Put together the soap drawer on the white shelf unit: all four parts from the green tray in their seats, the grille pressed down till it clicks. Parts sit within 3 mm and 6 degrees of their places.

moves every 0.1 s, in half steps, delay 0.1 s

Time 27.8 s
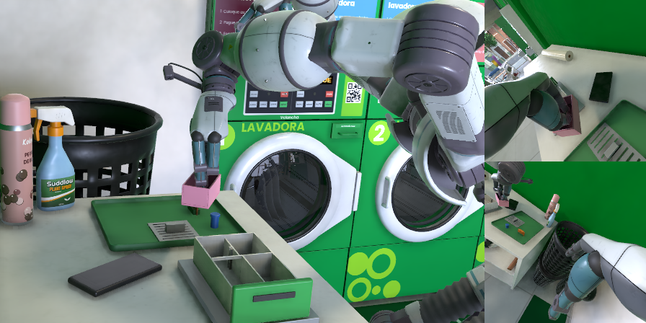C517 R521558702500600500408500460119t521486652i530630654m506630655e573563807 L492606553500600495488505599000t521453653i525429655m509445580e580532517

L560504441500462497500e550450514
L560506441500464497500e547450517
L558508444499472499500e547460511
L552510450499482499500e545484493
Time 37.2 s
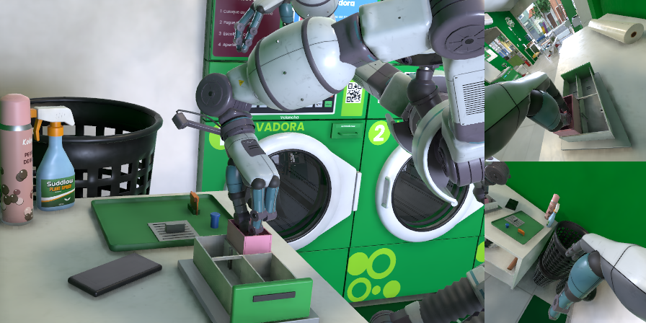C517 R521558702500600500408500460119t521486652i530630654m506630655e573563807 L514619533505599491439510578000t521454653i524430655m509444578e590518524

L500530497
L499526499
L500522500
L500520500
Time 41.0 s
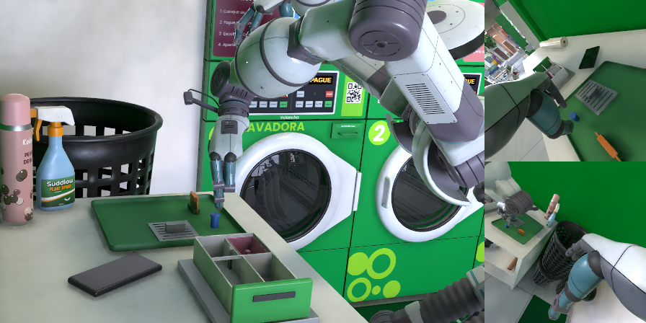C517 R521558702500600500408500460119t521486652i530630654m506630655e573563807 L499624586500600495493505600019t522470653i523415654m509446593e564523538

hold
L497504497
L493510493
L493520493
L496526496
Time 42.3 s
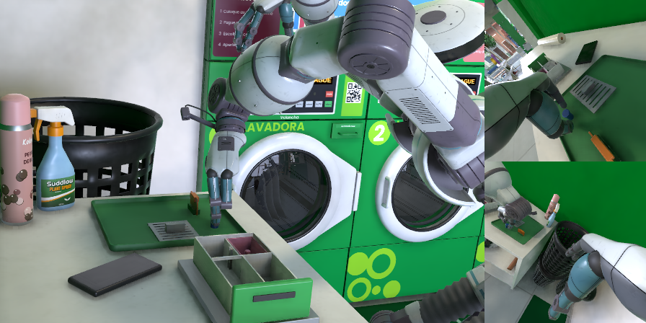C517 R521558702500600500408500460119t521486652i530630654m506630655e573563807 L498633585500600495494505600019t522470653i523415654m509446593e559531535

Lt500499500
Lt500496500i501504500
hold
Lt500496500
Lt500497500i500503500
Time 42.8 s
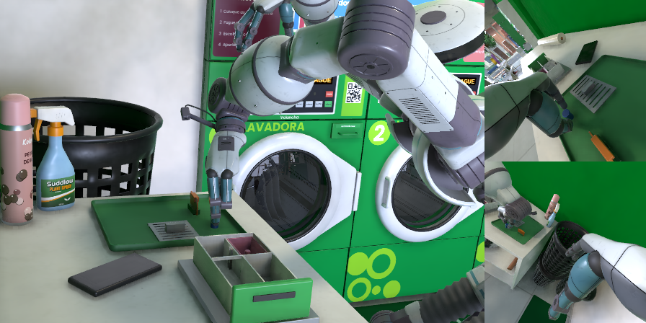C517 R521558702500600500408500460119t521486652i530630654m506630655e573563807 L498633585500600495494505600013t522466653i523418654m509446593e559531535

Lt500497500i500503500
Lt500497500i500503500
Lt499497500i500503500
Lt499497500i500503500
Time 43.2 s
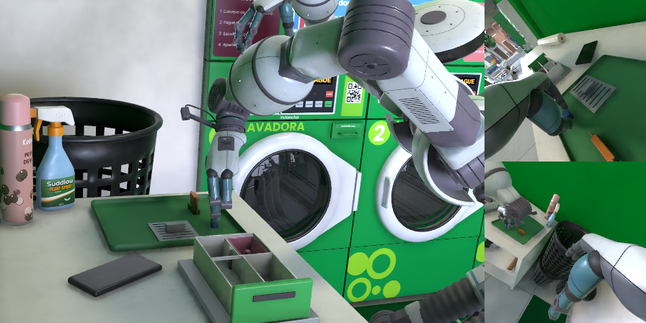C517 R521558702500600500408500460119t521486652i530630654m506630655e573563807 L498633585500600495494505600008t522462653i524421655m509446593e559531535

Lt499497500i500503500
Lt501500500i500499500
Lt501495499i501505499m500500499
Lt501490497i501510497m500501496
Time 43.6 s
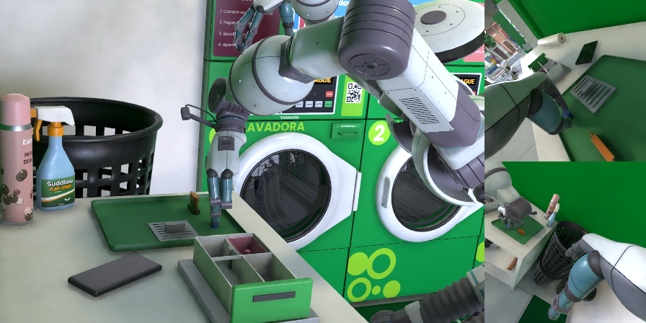C517 R521558702500600500408500460119t521486652i530630654m506630655e573563807 L498633585500600495494505600007t521461653i523422655m509446593e559531535

Lt501487496i502513496
Lm500500496
L500492500t502488497i502512497m500500496
L500484500m500500496
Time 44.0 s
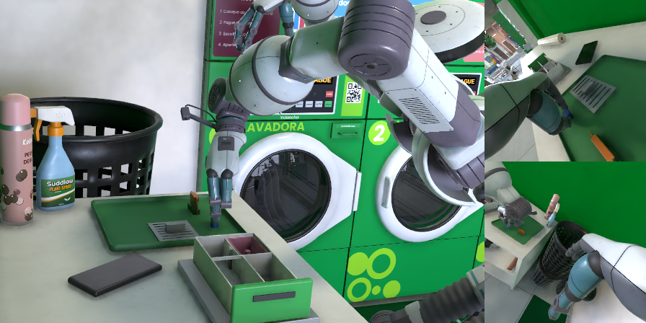C517 R521558702500600500408500460119t521486652i530630654m506630655e573563807 L498633585500600495494505600004t521460652i524424654m509446588e559531535

L500466500m500500496
L500452500i502512496m500500496
L501432496500498500500
L505420486500496500500m500500496
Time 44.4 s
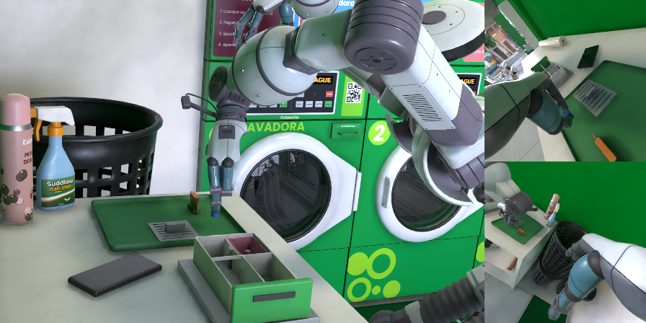C517 R521558702500600500408500460119t521486652i530630654m506630655e573563807 L498625585500600495493505600004t521460653i524424654m509446583e562528535

L513418463500488500500e546482474
L519428439499482499500e552494459
L524450416499478499500t502487496m500498499e559500451
L528470403499478499500e567488461
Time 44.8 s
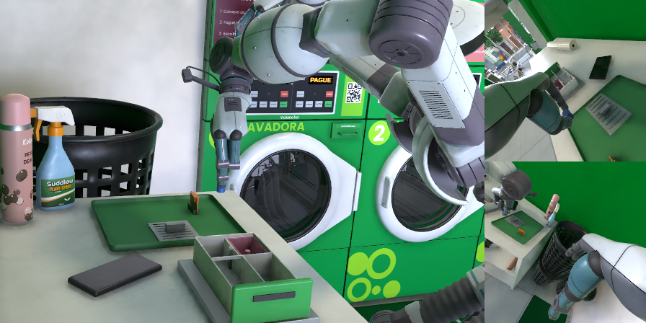C517 R521558702500600500408500460119t521486652i530630654m506630655e573563807 L501608574501600495482505598004t521460653i524424654m509446579e574525527

L529486399499478499500e571476474
L532492398499478499500e569478476
L532502398499478499500e564484478
L531508400500478500500e557488480
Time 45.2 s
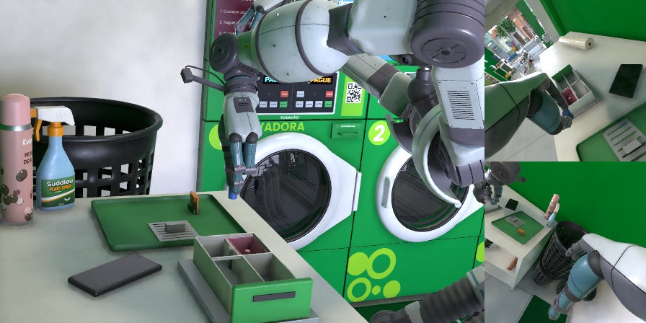C517 R521558702500600500408500460119t521486652i530630654m506630655e573563807 L507606556502600495469505595005t521459653i524424654m509444579e585522523

L528516406497478500500e547494481
L524518416497482500500e539488493
L519528433497488500500e527494495
L514534453
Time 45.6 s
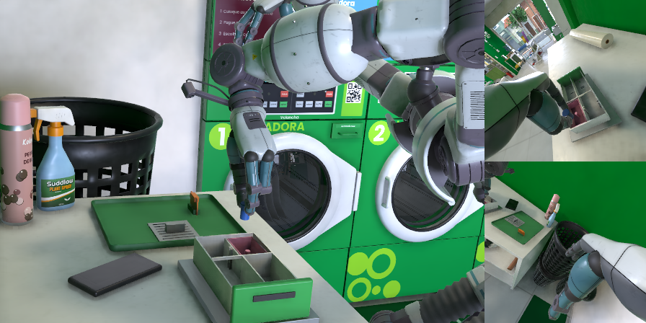C517 R521558702500600500408500460119t521486652i530630654m506630655e573563807 L513609537502600496457505590005t521459653i524424654m509444579e596521518

L509538473
L504536487499498499500
L498526496
L499518501
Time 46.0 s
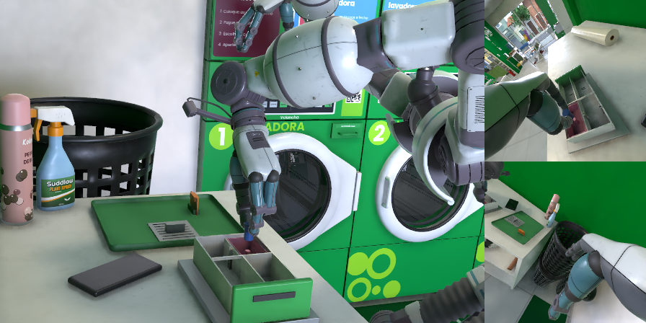C517 R521558702500600500408500460119t521486652i530630654m506630655e573563807 L514616532503600495455505589005t521459653i524424654m509444579e598523516

hold
hold
hold
hold
L501508499500500503500
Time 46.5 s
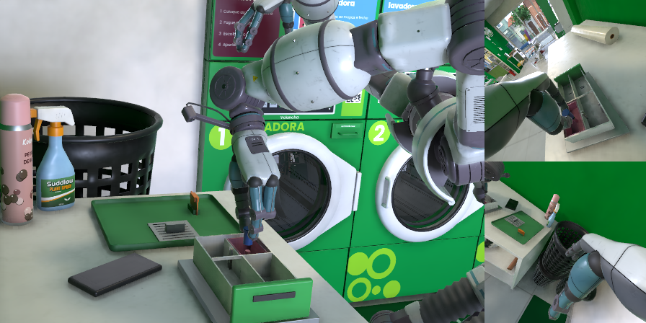C517 R521558702500600500408500460119t521486652i530630654m506630655e573563807 L514618532503600495455506589005t521459653i524424654m509444579e596523516

L501516499499500504500
L503516500
L501510499
L500508500
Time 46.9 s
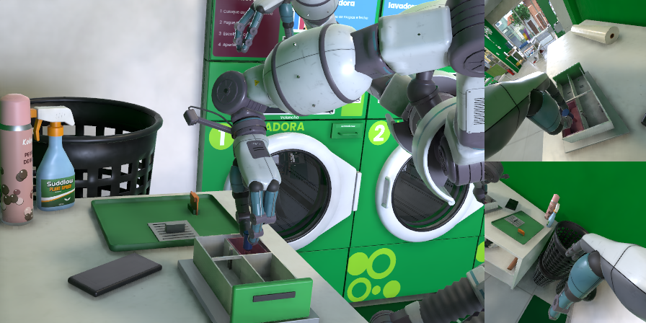C517 R521558702500600500408500460119t521486652i530630654m506630655e573563807 L515620532501600494455505589005t521459653i524424654m509444579e597524516

L500508500
L500508500
L500508500
hold
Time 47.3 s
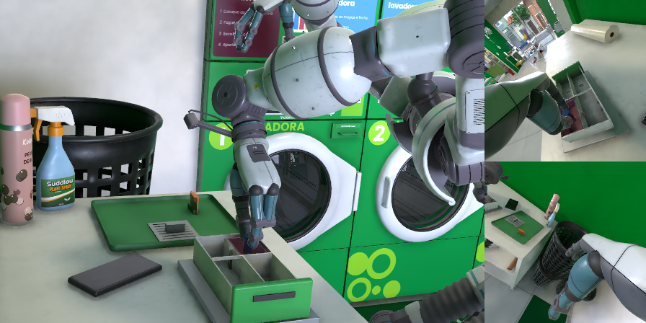C517 R521558702500600500408500460119t521486652i530630654m506630655e573563807 L515622532501600494455505589005t521459653i524424654m509444579e596524515

L500502500
hold
Lt503488497
hold
L500508500
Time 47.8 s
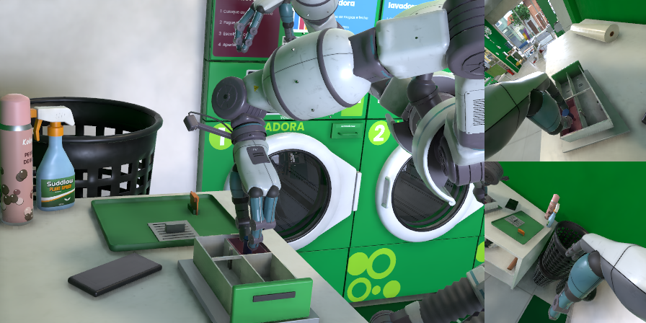C517 R521558702500600500408500460119t521486652i530630654m506630655e573563807 L515622532501600494455505589005t521459653i524424654m509444579e596525515

L500516500
L500520500501500499500
L500516500
L500514500
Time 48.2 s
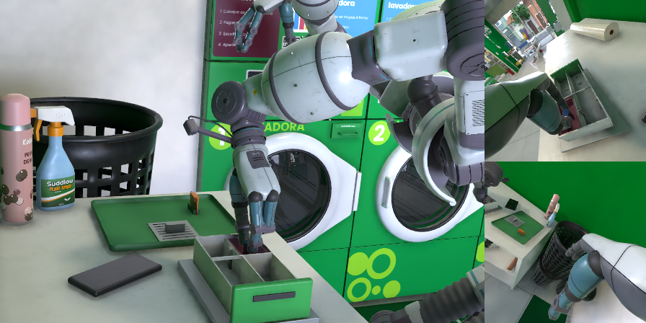C517 R521558702500600500408500460119t521486652i530630654m506630655e573563807 L515625532501600495455505589005t522460653i524424654m509444579e595525515

L500510500
L500506500
hold
hold
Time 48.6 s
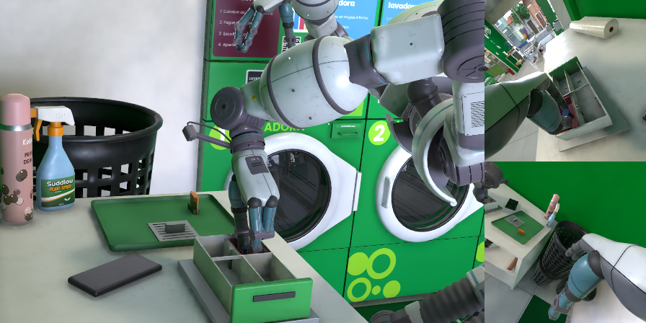C517 R521558702500600500408500460119t521486652i530630654m506630655e573563807 L515627532501600495455505589005t522460653i524424654m509444579e594526515

hold
L500502500t501494498i501506498
Lt500499500i500501500
Lt500501500i500499500
L500498500
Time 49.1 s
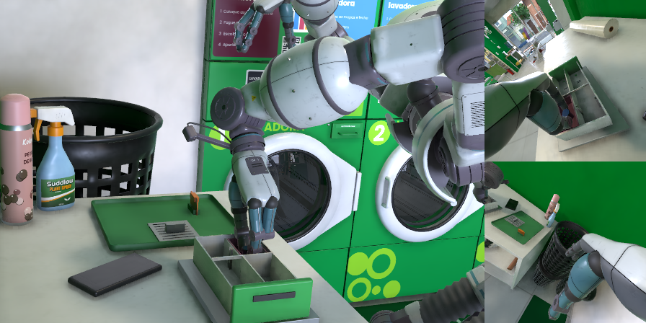C517 R521558702500600500408500460119t521486652i530630654m506630655e573563807 L515627532501600495455505589007t522461653i524423655m509444579e594526515

Lt500501500i500499500
L500494500t500501500i500499500
L500488500t500505500i499495500m500500501
L500478500t500507500i499493500m500501506
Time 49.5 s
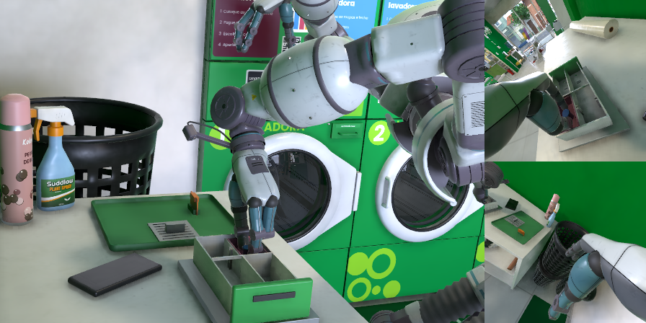C517 R521558702500600500408500460119t521486652i530630654m506630655e573563807 L515626532501600495455505589009t522462653i524421655m509444579e594526515

L500464500i499495500m500500507
L499450504500502500500t500503500m500500507
L492440523500508500500m499500507
L486438542500516500500m499500503
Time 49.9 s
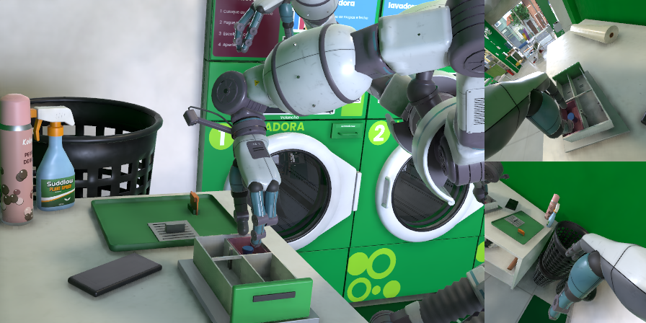C517 R521558702500600500408500460119t521486652i530630654m506630655e573563807 L514618533501600495456505589018t522468653i523416655m509445587e597524516

L479450554500526500500m500500503
L478468559500534500500m500500502
L477484560500540500500
L478492562500540500500m500500502
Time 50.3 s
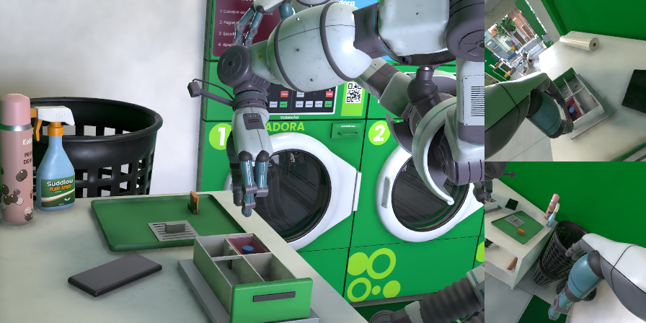C517 R521558702500600500408500460119t521486652i530630654m506630655e573563807 L510609544500600495474505596018t522469653i523415655m509445591e597518520

L478496562500540500500
L477498563501540501500
L477498563501540501500
L477498563501540501500e486504503
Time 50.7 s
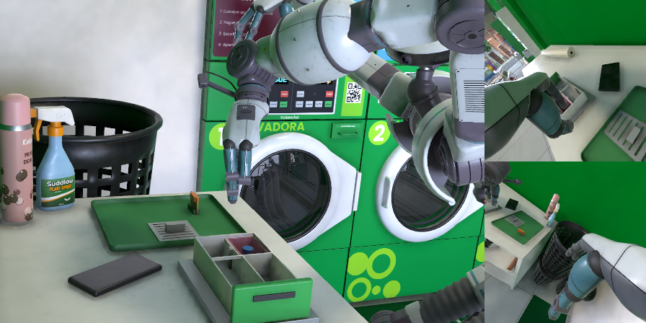C517 R521558702500600500408500460119t521486652i530630654m506630655e573563807 L505609557499600495502505600018t522469653i523415655m509445592e594516524

L477500563501540501500e478526485
L477500563501540501500e475532482
L477502560501540501500e481518494
L478500562501540501500e485504505
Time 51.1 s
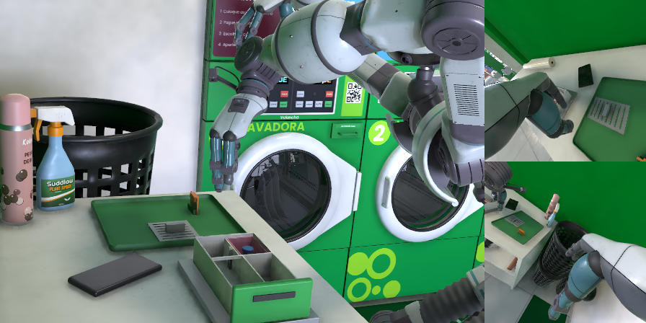C517 R521558702500600500408500460119t521486652i530630654m506630655e573563807 L500609570498600495530506595018t522469653i523415655m509445592e590519523

L477498563501540501500e486500509
L477500563501540501500e485502508
L475502562501540501500e485504508
L475504562501540501500e483504506
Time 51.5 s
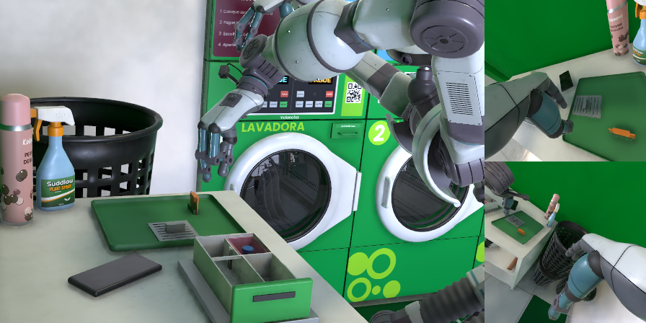C517 R521558702500600500408500460119t521486652i530630654m506630655e573563807 L496609582497600495555506583018t522469653i523415655m509445592e586518526

L477508560501540501500e477516498
L478510562501540501500e468536484
L477516560501540501500e467540486
L476524557501538501500e470530494
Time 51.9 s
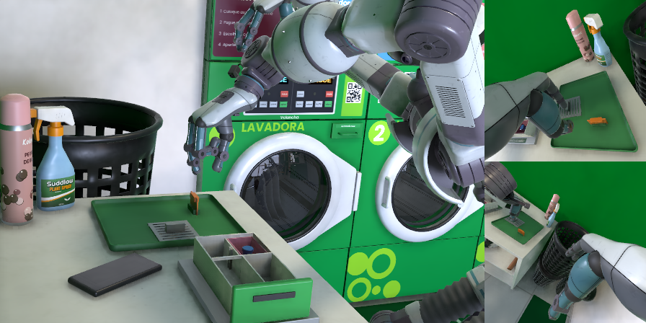C517 R521558702500600500408500460119t521486652i530630654m506630655e573563807 L491610595496600496576506564018t522469653i523415655m509445592e581521526

L479536552501534501500
L483546544501526501500
L488550527503516500500
L495546511
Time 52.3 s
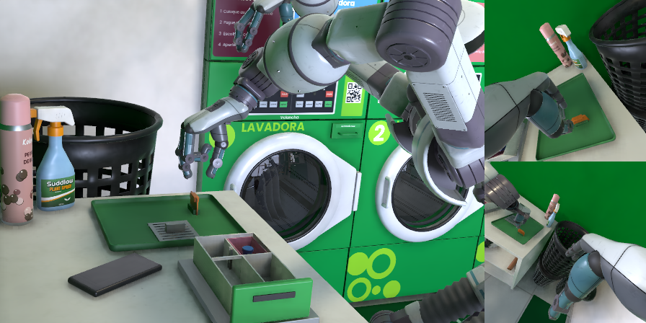C517 R521558702500600500408500460119t521486652i530630654m506630655e573563807 L487618605495600496588506546018t522469653i523415655m509445592e574525527

L499534501
L500522500501500501500
L500510500
hold
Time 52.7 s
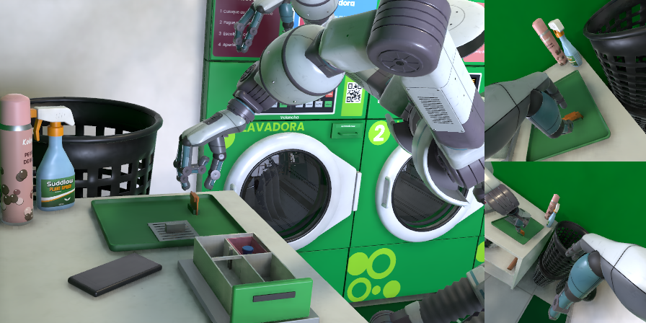C517 R521558702500600500408500460119t521486652i530630654m506630655e573563807 L486624606495600498589505545018t522469653i523415655m509445592e571528528

hold
hold
L497506497
L494514497
L494524497
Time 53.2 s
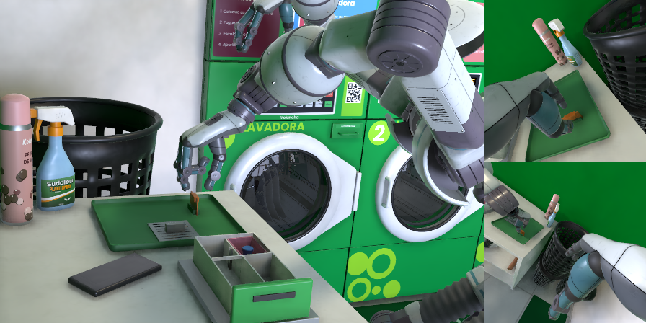C517 R521558702500600500408500460119t521486652i530630654m506630655e573563807 L486625606495600498589506545018t522469653i523415655m509445592e570528528

L499528499
L500526500
L500518500
L500508500
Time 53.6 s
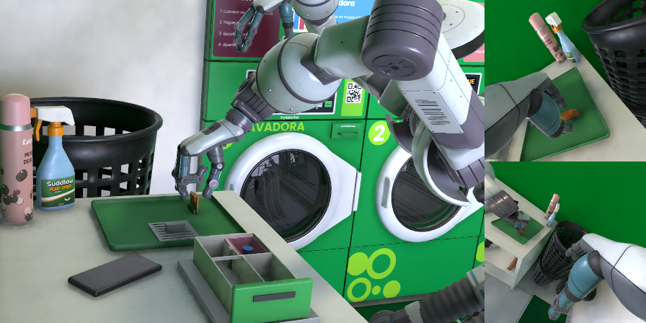C517 R521558702500600500408500460119t521486652i530630654m506630655e573563807 L486630606495600498589505545018t522469653i523415655m509445592e568530528

hold
L500500500
hold
Lt500499500i500501500
Lt500495500i500504500
hold
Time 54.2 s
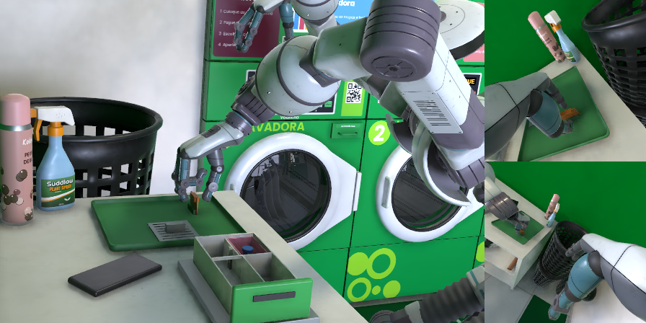C517 R521558702500600500408500460119t521486652i530630654m506630655e573563807 L486631606495600498589506545017t522468653i523416655m509445592e568530528

Lt500496500i500504500
Lt500496500i501504500
Li501504500
Lt499496500i500504500
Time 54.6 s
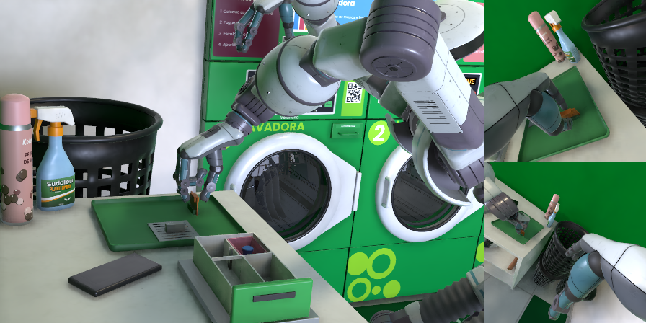C517 R521558702500600500408500460119t521486652i530630654m506630655e573563807 L486631606495600498589505545009t522463653i524421655m509445592e568530528

Lt500496500i500504500
Lt500496500i500504500
Lt500496500i501505500
Lt500496500i501504500
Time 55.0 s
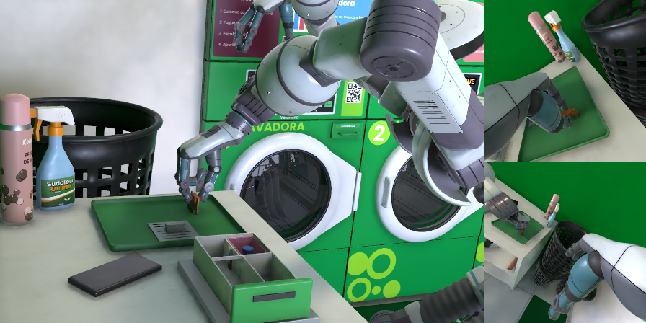C517 R521558702500600500408500460119t521486652i530630654m506630655e573563807 L486631606495600498589505545002t522458653i524426655m509445592e568530528

Lt500499500
Lt500496499i500504499m500501499
Lt501491497i501509497m500501496
L500500500t501487495i502513495
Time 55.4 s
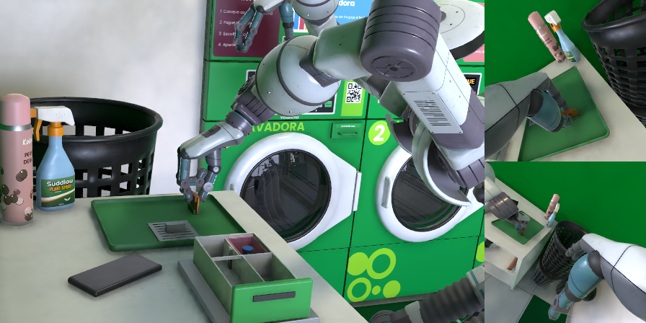C517 R521558702500600500408500460119t521486652i530630654m506630655e573563807 L486631606495600498589506545000t522457653i524428655m509446592e568530528

L500492500m500500496
L500482500t501487496i502514495m500500496
L500464500i502513496m500500496
L500448500500502500500m500500496
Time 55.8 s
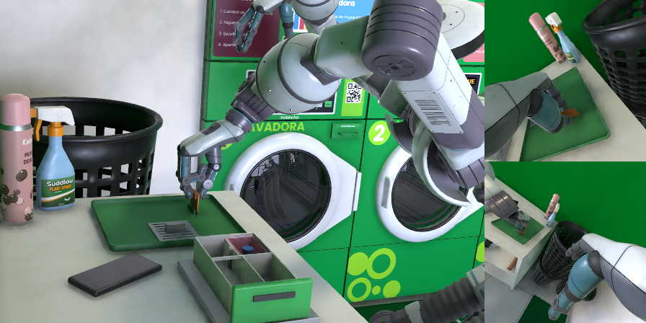C517 R521558702500600500408500460119t521486652i530630654m506630655e573563807 L486629606495600498589505545000t522456652i524429654m509446586e568529528

L503430494500504500500m500500496
L504420487500510500500
L506426473500520500500m500500496
L509442459500530500500e564536429
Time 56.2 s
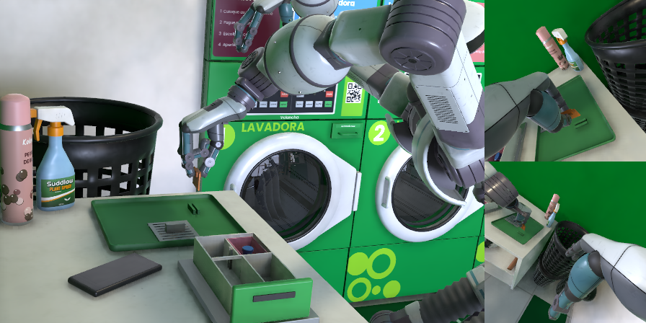C517 R521558702500600500408500460119t521486652i530630654m506630655e573563807 L486614604495600498591506541000t521456653i524429655m509446582e575526525

L510460446500536500500
L509472437500538500500t502487496m500498498
L511480436500540500500
L512486437500540500500
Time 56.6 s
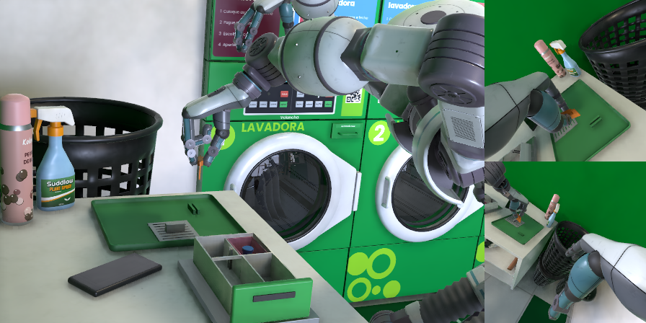C517 R521558702500600500408500460119t521486652i530630654m506630655e573563807 L488606593495600499598506516000t521456653i524429655m509444579e589535510

L512490437501538501500
L512496435501538501500
L510500433500538500500
L510500433500538500500
